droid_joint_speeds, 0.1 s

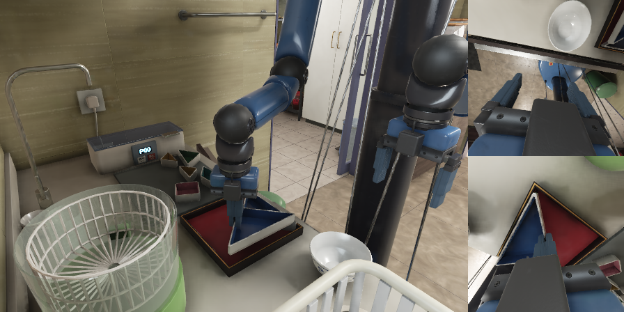R joints -27 19 71 0 -90 -19, 497 -5 68, 0 0 -100, 71 -70 0, 3. L joints 4 -23 138 0 -114 -4, 275 230 186, 0 0 -100, 0 -100 0, 94. Torso joints 816. Base. Camera 800 427 473, -52 -74 -43, -82 58 -1

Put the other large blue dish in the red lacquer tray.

[-0.01, 0.00, -0.21, 0.00, 0.21, 0.01, 1.00, 0.00, 0.00, 0.00, 0.00, 0.00, 0.00, 0.00, 0.000, 0.000, 0.000, 0.00]
